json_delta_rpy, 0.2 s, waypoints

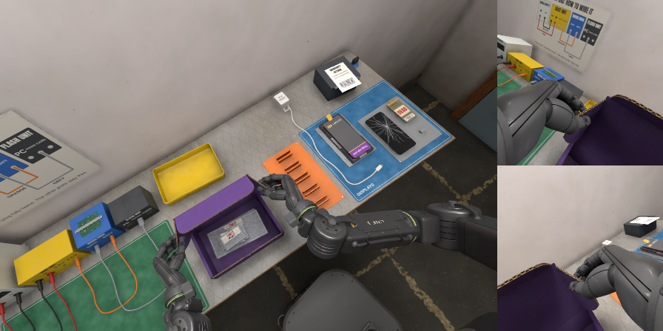R 524 -76 187, 76 48 -43, 54 -84 1, 2, tips 14 33 104, 17 49 106, 3 47 106, -11 43 102, -22 43 92. L 569 165 185, 54 -72 -43, -80 -59 -1, 3, tips 14 -33 104, 17 -49 106, 3 -48 105, -10 -44 102, -23 -41 91. Base. Camera 341 44 808, 37 -20 -91, -67 -73 -11

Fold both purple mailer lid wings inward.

{"right": {"position": {"x": -3.6, "y": -23.7, "z": 6.8}, "rotation": {"roll": -2.3, "pitch": 0.4, "yaw": 11.2}, "grip": 0.09, "thumb": {"thumb_x": 0.5, "thumb_y": -2.5, "thumb_z": 0.0}, "index": {"index_x": 0.0, "index_y": 3.0, "index_z": 0.0}, "middle": {"middle_x": 0.0, "middle_y": 3.0, "middle_z": 0.0}, "ring": {"ring_x": 0.0, "ring_y": 2.0, "ring_z": 0.0}, "little": {"little_x": 0.0, "little_y": 3.0, "little_z": 0.0}}, "left": {"position": {"x": 7.0, "y": 24.3, "z": 6.4}, "rotation": {"roll": 2.0, "pitch": -0.1, "yaw": -11.3}, "grip": 0.09, "thumb": {"thumb_x": 1.0, "thumb_y": 2.4, "thumb_z": 0.0}, "index": {"index_x": 0.0, "index_y": -3.0, "index_z": 0.0}, "middle": {"middle_x": 0.0, "middle_y": -2.9, "middle_z": 0.0}, "ring": {"ring_x": 0.0, "ring_y": -2.1, "ring_z": 0.0}, "little": {"little_x": 0.0, "little_y": -2.4, "little_z": 0.0}}, "base": {"forward": -0.1, "left": 0.1, "turn_left": 0.0}}
